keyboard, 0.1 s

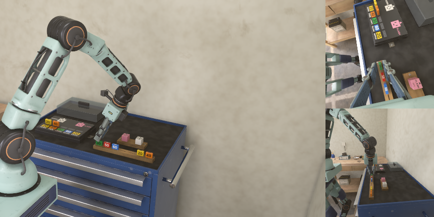R -206 674 1266, -42 90 14, 32 -1 95, 23. Base. Camera 1700, 3 39 92, 100 -9 0

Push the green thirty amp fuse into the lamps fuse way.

> f6
